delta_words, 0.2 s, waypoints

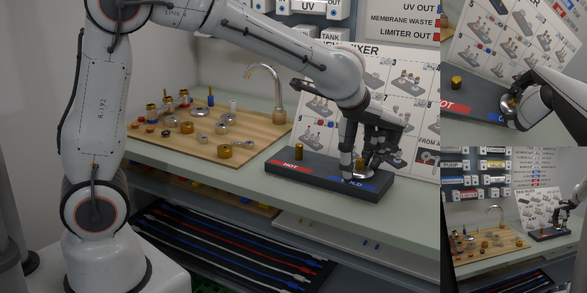R 294 535 988, 1 100 0, 74 -1 67, 60, tips 21 21 177, 34 102 178, 9 101 178, -14 60 80, -31 59 72. Base. Camera 587, -2 43 90, 100 4 0

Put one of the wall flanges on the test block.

R right 0 open 3t500498500i500502500m500502500r500499500l501500500
